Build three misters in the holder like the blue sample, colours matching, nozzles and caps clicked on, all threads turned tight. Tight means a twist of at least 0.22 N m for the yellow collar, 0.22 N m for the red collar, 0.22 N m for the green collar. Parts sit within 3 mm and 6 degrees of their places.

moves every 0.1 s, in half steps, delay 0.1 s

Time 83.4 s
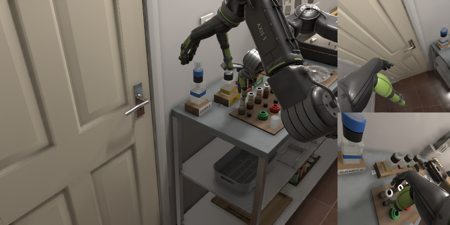C533 R570680562500600500504500600041t515519624i524574625m506574625r490540566l478540560e629611580 L525596463500600500585500448096t515512623i521394624m504394625r487393622l472396602e568594394

hold
hold
R505514503t500503500i500499500m500499500
R508532504t501507499i500497499m500497499r500500498l501500498
R508538504t500502500i500499500m500499500r499500500l501500500
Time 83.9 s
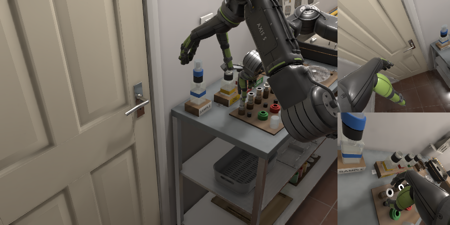C533 R570682562500600500504500600039t515520624i524574625m506574625r490540566l478540560e629611580 L525596463500600500585500448096t515512623i521394624m504394625r487393622l472396602e568594394

R505532503t500505500i500497500m500497500r500500498l500500498
R503516501t499497501i500501501m500500501r500500501l500500501
hold
Rt500497500i500501500
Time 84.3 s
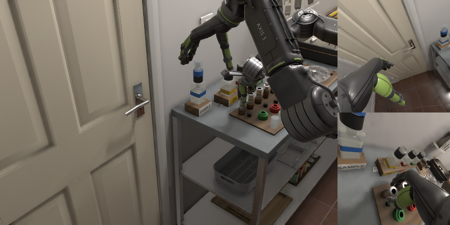C533 R571688563500600500504500600034t515523624i524572625m506572625r490540565l479539559e629615580 L525596464500600500585500448096t515512623i521394624m504394625r487393622l472396602e568594394

Rt500505500i500494500m500495500
R503500501
Rt500502500i500498500m500498500
Rt500505499i500498499m500497499r500500499l500500499
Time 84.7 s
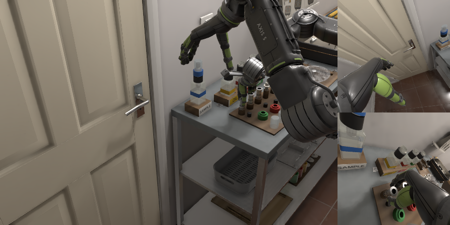C533 R571688563500600500504500600027t515526625i524568626m506568625r490540566l479539560e629615580 L525596463500600500585500448096t515512623i521394624m504394625r487393622l472396602e568594394

Rt500505500i500494500m500495500r500499500l500499500
Rt500504500i500495500m500495500r500500501
Rt500503500i500496500m500496500r500500501
Rt500504500i500494500m500495500
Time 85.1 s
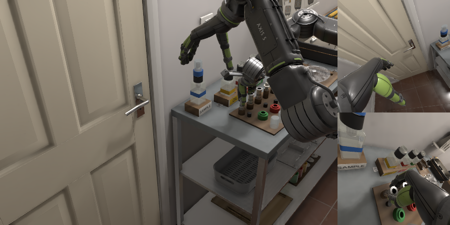C533 R571688563500600500504500600019t515530624i524563625m506564625r490540566l478539560e629615580 L525596464500600500585500448096t515512623i521394624m504394625r487393622l472396602e568594394

Ri500495500m500495500
Rt500499500i500497500m500495500
Rt500504499m500499499r500500499
Rt501510497i499497498m500498498r500500497l501501498
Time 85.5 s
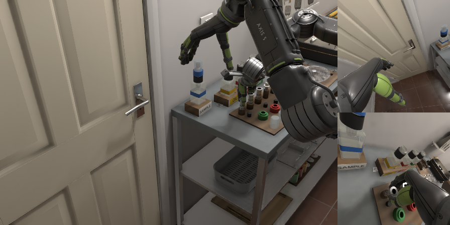C533 R571688563500600500504500600016t515529625i524560626m506560626r490540566l478539560e629615580 L525596464500600500585500448096t515512623i521394624m504394625r487393622l472396602e568594394

R504496501t501511497
R504476499t501510497i499495498m500496498r500500497l501501497
R503450501r500500497l501500497
R499430515t500508498r500500497
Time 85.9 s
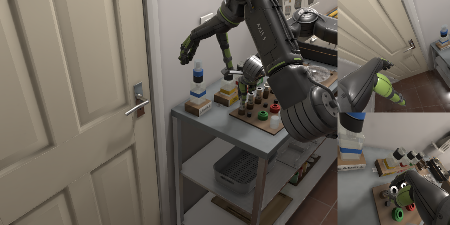C533 R571685563500600500504500600014t515532624i524561625m506561625r490540563l479540557e629614580 L525596464500600500585500448096t515512623i521394624m504394625r487393622l472396602e568594394

R496418531r500500497l500500498
R495418546r500500497l500500498e522454509
R493420553
R490422558t501508498r500501497l500501498
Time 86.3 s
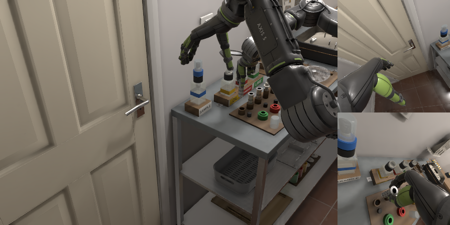C533 R569668570500600500504500600014t515532624i524561625m506561625r490540560l479540554e633605582 L525596463500600500585500448096t515512623i521394624m504394625r487393622l472396602e568594394

R490422558
R491428560
R491440560r499501499l500501498
R493466553
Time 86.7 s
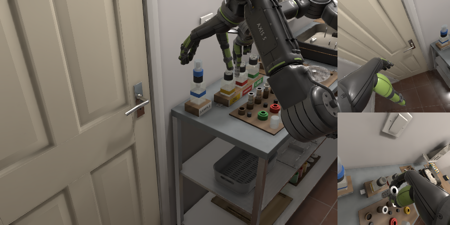C533 R567652583500600500504500600014t515532624i524561625m506561625r490541557l479541552e638598584 L525596464500600500585500448096t515512623i521394624m504394625r487393622l472396602e568594394

R495490542
R499500523r500501499
hold
hold
